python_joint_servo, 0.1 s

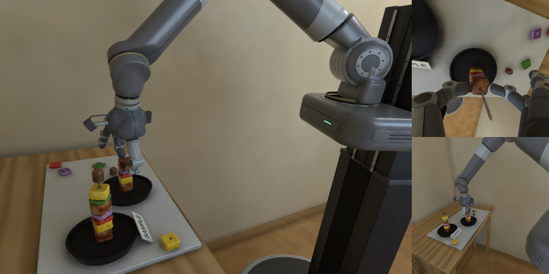R joints 12 49 23 93 -55 50 82, 679 0 108, 10 -18 -98, 49 -85 20, 39, tips 0 -32 158, 30 108 170, 0 30 161, -30 108 169. Torso joints 831. Base. Camera 548 671 443, -13 -93 -35, -99 11 7
arm.servo_j([0.203, 0.857, 0.394, 1.623, -0.968, 0.871, 1.428])
arm.gripper.move(0.039)
arm.move_thumb(0.000, -0.032, 0.158)
arm.move_index(0.030, 0.108, 0.170)
arm.move_middle(0.000, 0.030, 0.161)
arm.move_ring(-0.030, 0.108, 0.169)
torso.move(0.831)
base.move(0.000, 0.000, 0.000)

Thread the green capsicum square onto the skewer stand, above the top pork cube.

arm.servo_j([0.222, 0.832, 0.403, 1.645, -0.953, 0.869, 1.420])
arm.gripper.move(0.049)
arm.move_thumb(0.000, -0.037, 0.158)
arm.move_index(0.030, 0.121, 0.160)
arm.move_middle(0.000, 0.035, 0.161)
arm.move_ring(-0.030, 0.121, 0.160)
